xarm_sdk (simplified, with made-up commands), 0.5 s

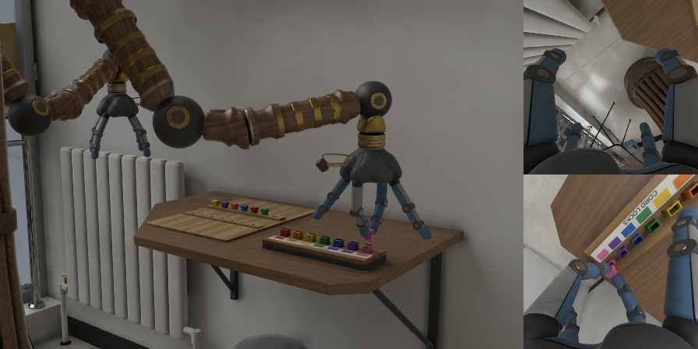R 365 -826 81, 0 0 -100, 99 -17 0, 12, tips 0 -17 179, 137 0 166, 0 15 179, -134 0 168. L 592 85 175, 0 0 -100, 0 -100 0, 195, tips 0 110 179, 110 0 179, 0 -110 179, -110 0 179. Camera -939 -1260 432, 87 47 -17, 48 -88 0
right.set_servo_cartesian([364.9, -825.7, 81.3, 179.8, -0.1, 80.4])
right.set_gripper_position(53)
right.move_thumb(0.0, -16.5, 178.6)
right.move_index(136.6, 0.0, 165.6)
right.move_middle(0.0, 15.4, 178.5)
right.move_ring(-133.8, 0.0, 167.6)
left.set_servo_cartesian([591.6, 84.6, 174.8, -179.9, 0.1, 0.0])
left.set_gripper_position(850)
left.move_thumb(0.0, 109.8, 178.8)
left.move_index(109.7, 0.1, 178.8)
left.move_middle(0.0, -109.8, 178.8)
left.move_ring(-109.8, 0.0, 178.8)

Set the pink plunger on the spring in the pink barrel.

right.set_servo_cartesian([364.8, -825.6, 75.9, 180.6, -0.1, 80.3])
right.set_gripper_position(35)
right.move_thumb(0.0, -15.1, 177.8)
right.move_index(140.5, 0.0, 162.3)
right.move_middle(0.0, 13.3, 177.5)
right.move_ring(-139.3, 0.0, 162.7)
left.set_servo_cartesian([591.6, 84.5, 174.8, -179.9, 0.1, 0.0])
